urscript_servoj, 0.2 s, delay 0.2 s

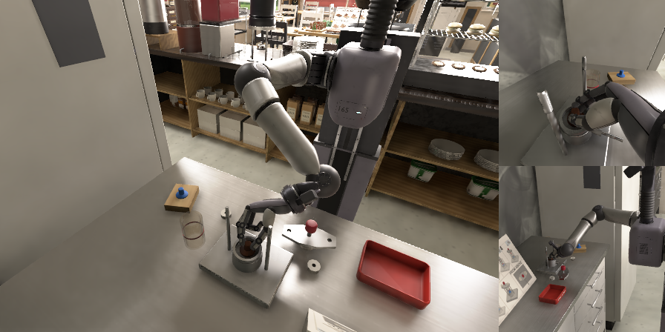R joints 97 17 59 91 46 94 10, 603 -85 75, 77 -1 -64, -1 -100 0, 10, tips 12 25 105, 21 47 106, 5 49 105, -8 34 55. Torso joints 783. Base. Camera 888 68 510, -71 -38 -59, -48 87 2
servoj([1.6929, 0.3045, 1.0346, 1.5858, 0.7955, 1.6418, 0.1805])
rq_move(222)
set_thumb([0.012, 0.025, 0.105])
set_index([0.021, 0.047, 0.106])
set_middle([0.005, 0.049, 0.105])
set_ring([-0.008, 0.034, 0.055])
set_torso([0.783])
set_base([0.000, 0.000, 0.0000])

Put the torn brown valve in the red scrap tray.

servoj([1.7036, 0.3085, 1.0388, 1.5929, 0.8019, 1.6459, 0.1742])
rq_move(255)
set_thumb([0.013, 0.037, 0.103])
set_index([0.019, 0.044, 0.104])
set_middle([0.005, 0.046, 0.104])
set_ring([-0.008, 0.034, 0.052])
set_base([0.000, 0.000, -0.0003])
